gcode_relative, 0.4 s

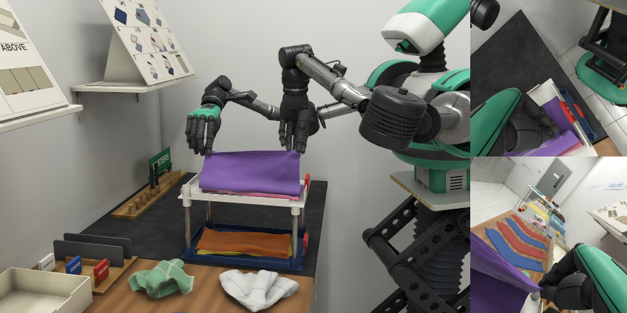R 614 22 272, 11 37 -92, 25 89 38, 0, tips 13 43 125, 21 51 126, 4 50 125, -13 47 122, -28 49 109. L 386 80 289, 10 40 -91, 23 88 41, 0, tips 12 -47 124, 21 -49 125, 3 -50 126, -13 -47 122, -27 -49 109. Base. Camera 604 1191 556, -5 -97 -25, -100 5 0

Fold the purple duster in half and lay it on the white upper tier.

T1 G91 G1 X-4.0 Y-16.4 Z-11.1 A5.1 B-1.5 C-0.2 S0.0
T2 G91 G1 X-4.6 Y-21.6 Z-15.2 A4.9 B-1.4 C0.0 S0.0
